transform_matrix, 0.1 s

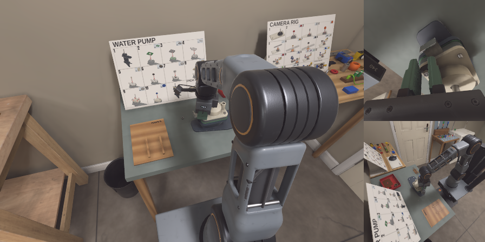R 450 -46 98, 0 0 -100, 92 -40 0, 15. Base. Head -14 49. Camera 16 147 590, 64 -16 -75, -25 -97 0
matrix: 0.400 0.916 -0.001 0.450 0.916 -0.400 -0.001 -0.046 -0.002 0.000 -1.000 0.098; gripper: 0.015
base: 0.000 0.000 0.000
head: -0.249 0.848

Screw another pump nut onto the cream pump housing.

matrix: 0.089 0.996 0.000 0.445 0.996 -0.089 -0.002 -0.046 -0.002 0.000 -1.000 0.098
